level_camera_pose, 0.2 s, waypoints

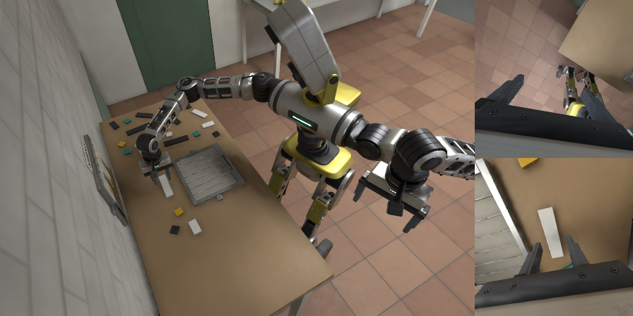R -356 922 702, 0 100 -1, -89 0 -45, 46. L 302 598 342, 0 100 0, -72 0 69, 110. Base. Camera 975, -4 75 66, 100 5 0
R411730426500600499411500455046 L576649336500600500428500569110 B500500500

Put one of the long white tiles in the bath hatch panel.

R412734425500600499411500455046
